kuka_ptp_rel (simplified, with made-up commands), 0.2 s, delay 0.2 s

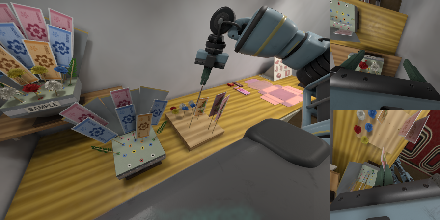R joints 131 64 -105 96 -69 101 82, 418 -385 421, 0 9 -100, -75 -65 -6, 0. L joints 138 35 -107 53 -68 115 -162, 500 359 571, 0 1 -100, 1 100 1, 110. Torso joints 517. Base. Head -26 41. Camera 88 -36 649, 68 -33 -66, -43 -90 0

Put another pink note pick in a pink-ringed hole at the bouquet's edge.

R: PTP_REL {A1 -0.48, A2 -1.96, A3 0.15, A4 -2.14, A5 1.74, A6 -1.13, A7 -14.63}
L: PTP_REL {A1 -0.12, A2 -0.02, A3 -0.03, A4 -0.04, A5 0.00, A6 -0.04, A7 -0.03}
